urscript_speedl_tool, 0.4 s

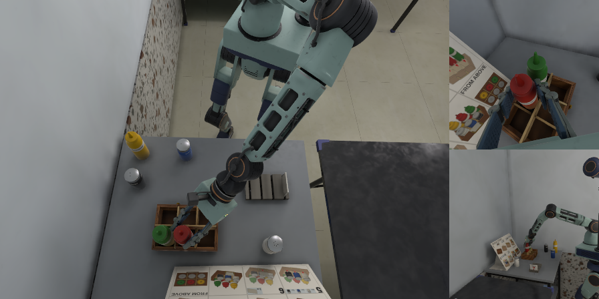R -94 737 81, -55 70 -45, -64 -1 77, 49. Base. Camera 872, 3 91 42, 100 -3 0

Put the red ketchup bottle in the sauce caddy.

speedl(in_tool([-0.022, -0.001, 0.021, 0.00, 0.00, 0.00]), a=5)
rq_move(179)
set_base([0.000, 0.000, 0.000])
